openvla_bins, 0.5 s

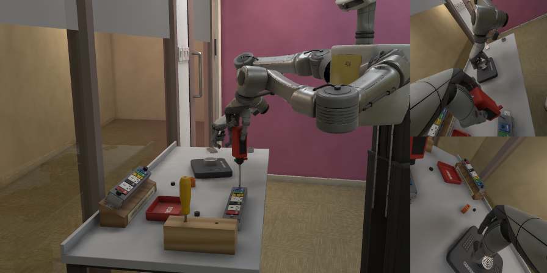R 73 43 1676, -3 94 33, -94 9 -34, 8, tips 17 33 122, 19 68 124, 7 47 80, -11 43 71. L 119 -3 1423, 2 98 21, 42 18 -89, 36, tips 14 -23 134, 26 -76 135, 7 -76 135, -11 -47 60. Base. Camera 1325, -2 -98 -21

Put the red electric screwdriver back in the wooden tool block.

128 128 128 128 128 128 20 128 128 128 128 128 128 128 128 128 128 128 128 125 108 109 127 134 128 52 132 130 129 129 126 128 128 128 128 128 128 128 128 128 128
